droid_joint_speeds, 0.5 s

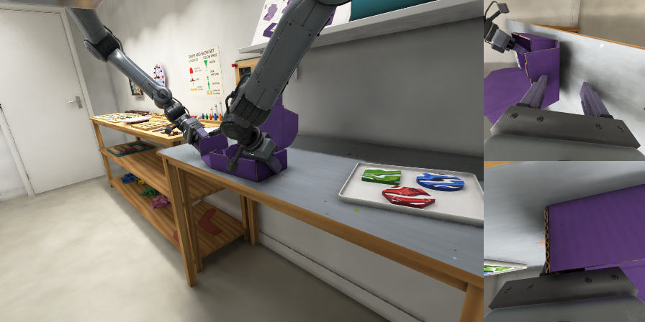R joints 54 30 -126 95 11 -61 109, 410 -122 822, 64 3 -77, -4 100 0, 14. L joints 39 55 -94 87 -13 22 109, 376 187 850, 15 -77 -61, 10 63 -77, 65. Torso joints 664. Base. Camera -108 -612 1083, 60 74 -31, 76 -65 -9

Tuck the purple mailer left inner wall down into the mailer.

[0.00, 0.00, 0.00, 0.00, 0.00, 0.00, 0.00, 0.88, 0.05, -0.16, -0.03, 0.11, 0.01, -0.27, 0.11, 0.34, 0.000, 0.000, 0.000, 0.000]
